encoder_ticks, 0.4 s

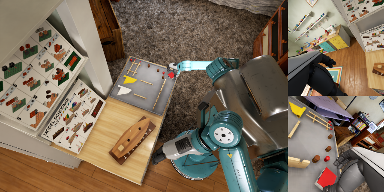R joints -51 15 41 110 10 -48 58, 77 -586 62, 0 0 -100, 29 -96 0, 60, tips 15 9 125, 21 84 125, 4 84 126. L joints 121 16 -61 84 77 -115 63, 448 71 670, 0 0 -100, -100 0 0, 96, tips 15 12 123, 21 -106 124, 4 -106 125. Torso joints 402. Base. Camera 568 146 1273, -15 -44 -88, -95 33 0
1466,2219,2513,3302,2164,1500,2713,60,15,9,125,21,84,125,4,84,126,3427,2232,1356,3007,2929,738,2766,96,15,12,123,21,-106,124,4,-106,125,402,0,0,2048

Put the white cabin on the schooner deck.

1497,2204,2496,3260,2125,1525,2714,60,15,9,125,21,84,125,4,84,126,3427,2231,1356,3007,2929,738,2766,96,15,12,123,21,-106,124,4,-106,125,402,0,0,2048
